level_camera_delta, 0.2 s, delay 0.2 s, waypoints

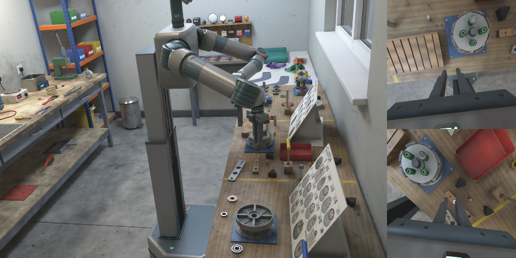R 252 852 1725, 0 100 0, 47 1 -88, 23. L 190 845 1971, 0 100 -1, -20 -1 -98, 29. Base. Camera 953, -4 40 92, 100 10 0

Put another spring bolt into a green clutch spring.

R485537469500459500500 L500500500501500500500 B500500500
